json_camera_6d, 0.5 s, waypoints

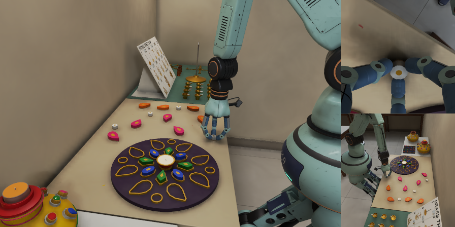R 161 79 853, -3 91 42, -13 42 -90, 18, tips 0 -16 147, 16 9 147, -15 9 147. Base. Camera 1209, 3 -90 -43
{"arm": {"position": [0.161, 0.079, 0.853], "rotation": [0.990, 0.086, -0.108, -0.134, 0.416, -0.899], "gripper": 0.018, "thumb": [0.000, -0.016, 0.147], "index": [0.016, 0.009, 0.147], "middle": [-0.015, 0.009, 0.147]}, "base": [0.000, 0.000, 0.000]}

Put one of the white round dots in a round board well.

{"arm": {"position": [0.159, 0.052, 0.822], "rotation": [0.990, 0.087, -0.108, -0.134, 0.416, -0.900], "gripper": 0.001, "thumb": [0.000, -0.005, 0.141], "index": [0.002, 0.001, 0.139], "middle": [-0.001, 0.001, 0.139]}, "base": [0.000, 0.000, 0.000]}
